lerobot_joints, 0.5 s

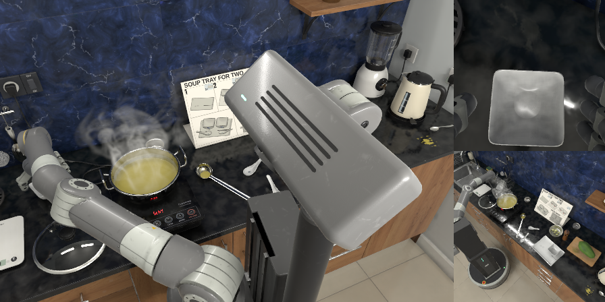R joints 38 80 -58 39 49 61 58, 571 -725 94, 24 -39 -89, -85 -52 0, 123, tips 0 -75 176, 30 72 179, 0 72 179, -30 72 178. Torso joints 865. Base. Camera 124 411 1086, -18 -73 -66, -97 25 -1
{"j1.pos": 37.7, "j2.pos": 80.0, "j3.pos": -57.7, "j4.pos": 39.1, "j5.pos": 48.6, "j6.pos": 61.2, "j7.pos": 58.3, "grip.pos": 81, "thumb_x.pos": 0.0, "thumb_y.pos": -74.8, "thumb_z.pos": 176.0, "index_x.pos": 30.3, "index_y.pos": 72.4, "index_z.pos": 178.5, "middle_x.pos": 0.0, "middle_y.pos": 71.9, "middle_z.pos": 178.6, "ring_x.pos": -30.3, "ring_y.pos": 72.4, "ring_z.pos": 178.4, "t1.pos": 864.7, "forward.pos": 0.0, "left.pos": 0.0, "turn_left.pos": 0.0}

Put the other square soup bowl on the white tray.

{"j1.pos": 38.2, "j2.pos": 83.1, "j3.pos": -56.1, "j4.pos": 38.2, "j5.pos": 50.1, "j6.pos": 57.5, "j7.pos": 59.4, "grip.pos": 81, "thumb_x.pos": 0.0, "thumb_y.pos": -75.0, "thumb_z.pos": 176.0, "index_x.pos": 30.3, "index_y.pos": 72.8, "index_z.pos": 178.5, "middle_x.pos": 0.0, "middle_y.pos": 72.3, "middle_z.pos": 178.5, "ring_x.pos": -30.3, "ring_y.pos": 73.0, "ring_z.pos": 178.3, "t1.pos": 864.8, "forward.pos": 0.2, "left.pos": 0.0, "turn_left.pos": 0.0}
